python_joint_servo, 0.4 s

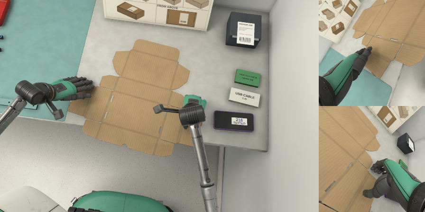R joints 17 21 -18 101 11 -82 21, 496 -219 822, -17 -7 -98, 98 -5 -17, 70, tips 15 4 125, 21 89 126, 4 89 125, -12 90 122, -27 88 109. L joints 23 40 -31 96 48 -65 -9, 485 208 804, -12 8 -99, -81 57 14, 30, tips 55 -104 75, 27 -143 97, 4 -154 101, -18 -145 97, -40 -121 88. Torso joints 306. Base. Camera 148 -140 1829, 34 2 -94, 14 -99 3
right.servo_j([0.300, 0.373, -0.308, 1.756, 0.192, -1.439, 0.369])
right.gripper.move(0.070)
right.move_thumb(0.015, 0.004, 0.125)
right.move_index(0.021, 0.089, 0.126)
right.move_middle(0.004, 0.089, 0.125)
right.move_ring(-0.012, 0.090, 0.122)
right.move_little(-0.027, 0.088, 0.109)
left.servo_j([0.407, 0.699, -0.539, 1.676, 0.845, -1.126, -0.155])
left.gripper.move(0.030)
left.move_thumb(0.055, -0.104, 0.075)
left.move_index(0.027, -0.143, 0.097)
left.move_middle(0.004, -0.154, 0.101)
left.move_ring(-0.018, -0.145, 0.097)
left.move_little(-0.040, -0.121, 0.088)
torso.move(0.306)
base.move(0.000, 0.000, 0.000)

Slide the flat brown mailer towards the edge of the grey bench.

right.servo_j([0.302, 0.372, -0.308, 1.754, 0.192, -1.439, 0.368])
right.move_thumb(0.015, 0.003, 0.125)
right.move_little(-0.028, 0.092, 0.108)
left.servo_j([0.396, 0.700, -0.542, 1.676, 0.840, -1.116, -0.154])
left.move_index(0.027, -0.144, 0.097)
left.move_middle(0.005, -0.153, 0.102)
left.move_little(-0.040, -0.123, 0.085)
